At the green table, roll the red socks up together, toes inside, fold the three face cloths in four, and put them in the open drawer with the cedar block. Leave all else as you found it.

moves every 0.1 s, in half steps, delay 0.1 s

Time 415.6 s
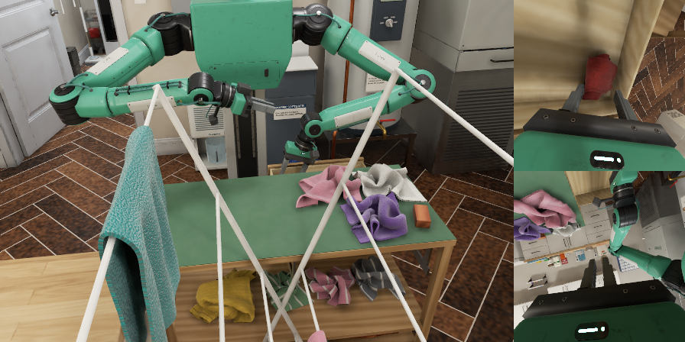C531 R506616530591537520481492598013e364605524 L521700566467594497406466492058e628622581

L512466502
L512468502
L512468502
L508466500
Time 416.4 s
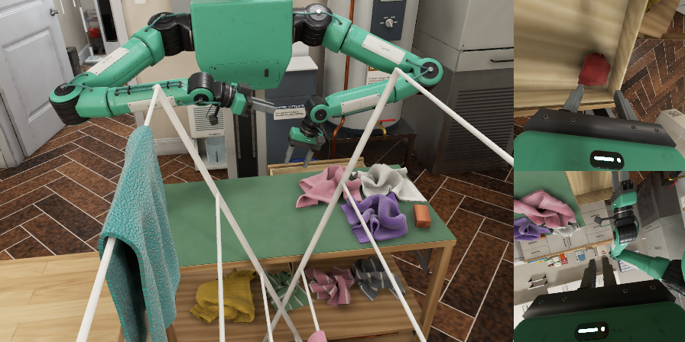C531 R506616530591537520481492598013e364605524 L525684563471596500405471491058e630613577

L499474487506500493500
L498490498
L500498502500500500500
hold
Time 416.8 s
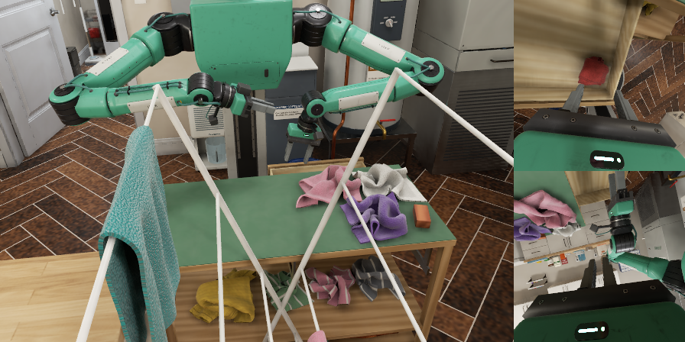C531 R506616530591537520481492598013e364605524 L525680560475597503404475491058e629612574

hold
hold
hold
R495502493485494501500 L500486498
R491506486473490503503 L501472496500498498500
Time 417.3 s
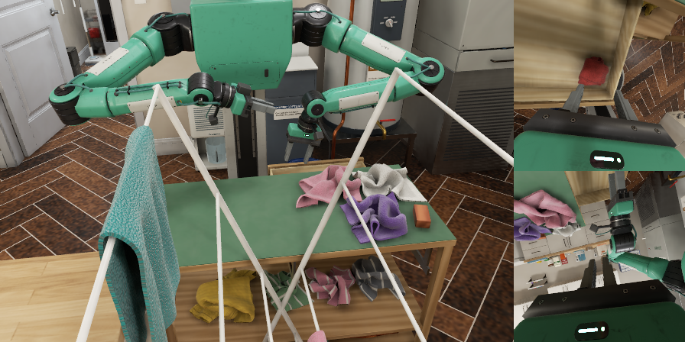C531 R506617529590538520480496598013e364605524 L525679560475597503404475491058e629612574

R490506482469488504500 L502468492
R491508482469486504500 L502468492500496498500
R493508482471486504500 L504470491500494498500
R493508482471486504503 L506470489500494498500
